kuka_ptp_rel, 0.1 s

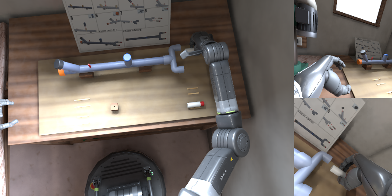R joints 53 49 -31 67 52 -66 6, 611 -466 81, 0 0 -100, 100 -7 0, 16, tips 15 30 124, 24 61 125, 6 62 125, -10 42 57, -22 42 51. L joints 4 65 -11 99 133 -29 -24, 480 308 110, 21 -79 -57, -94 -1 -33, 57, tips 15 -11 124, 24 -83 126, 7 -83 125, -10 -40 66, -21 -39 59. Torso joints 277. Base. Camera 247 -180 1019, 20 -5 -98, -19 -98 1

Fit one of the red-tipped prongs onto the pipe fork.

R: PTP_REL {A1 0.75, A2 -0.91, A3 -0.23, A4 -1.51, A5 -0.29, A6 0.30, A7 -0.59}
R: GRIP(1.0)
R: SET_thumb({thumb_x -0.1, thumb_y -1.2, thumb_z 0.6})
L: GRIP(57.5)
